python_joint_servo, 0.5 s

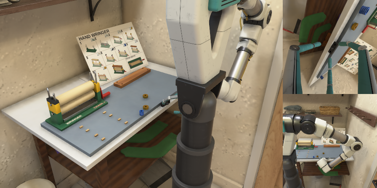R joints 9 69 -99 116 -54 -71 131, 293 -312 20, 78 -11 -62, 62 -8 78, 73, tips 0 -43 199, 37 21 199, -37 21 199. Torso joints 508. Base. Camera -306 624 706, 56 -67 -49, -77 -63 -3
arm.servo_j([0.154, 1.206, -1.724, 2.018, -0.939, -1.241, 2.282])
arm.gripper.move(0.073)
arm.move_thumb(0.000, -0.043, 0.199)
arm.move_index(0.037, 0.021, 0.199)
arm.move_middle(-0.037, 0.021, 0.199)
torso.move(0.508)
base.move(0.000, 0.000, 0.000)

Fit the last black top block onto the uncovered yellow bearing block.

arm.servo_j([0.168, 1.179, -1.709, 1.969, -0.930, -1.212, 2.295])
